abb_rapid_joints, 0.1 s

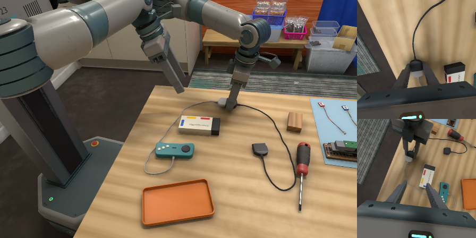R joints 96 16 -95 106 -106 80 -105, 619 38 146, 34 11 -93, 30 -96 0, 66. L joints 83 7 -91 33 93 -92 29, 766 135 17, -19 -1 -98, 4 -100 0, 42. Torso joints 655. Camera 863 -540 563, -31 67 -67, 94 34 -9
T_ROB_R: MoveAbsJ [96.2,15.9,-94.5,105.9,-105.7,79.6,-104.9], vmax, fine, tool0;
T_ROB_R: g_MoveTo 66.0;
T_ROB_L: MoveAbsJ [83.0,6.7,-91.2,33.1,92.9,-92.5,28.6], vmax, fine, tool0;
T_ROB_L: g_MoveTo 41.7;
Set_torso [654.9];

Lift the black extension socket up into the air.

T_ROB_L: MoveAbsJ [83.1,7.2,-91.7,34.2,93.6,-92.3,29.2], vmax, fine, tool0;
T_ROB_L: g_MoveTo 28.0;
